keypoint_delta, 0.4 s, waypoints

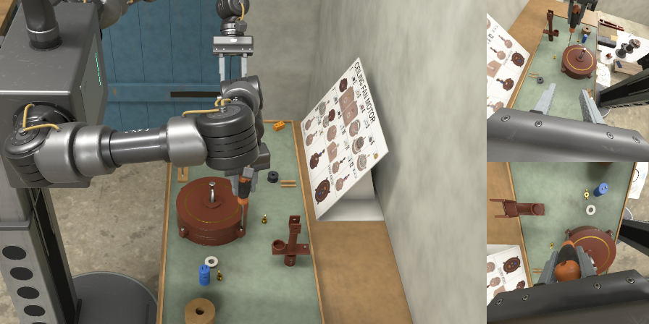R 39 1082 1056, 0 100 0, -96 0 -29, 33. L 7 1005 1393, 3 71 -71, -100 0 -5, 46. Base. Camera 1294, 2 69 73, 100 -4 0

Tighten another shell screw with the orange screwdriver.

R498501500470500476536501528 L500500500 B500500500
